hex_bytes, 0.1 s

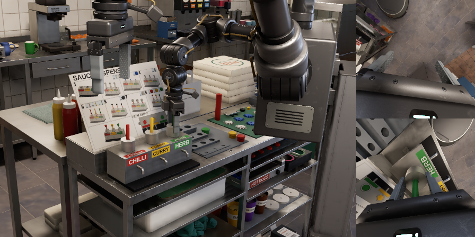R 0 607 1557, 0 100 0, 36 0 -93, 51. L -124 223 825, 0 100 0, -30 0 -95, 110. Base. Camera 746, 1 34 94, 100 -3 0

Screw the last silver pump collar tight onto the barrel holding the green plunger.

80080080080080080065F800800800800800800000800800800
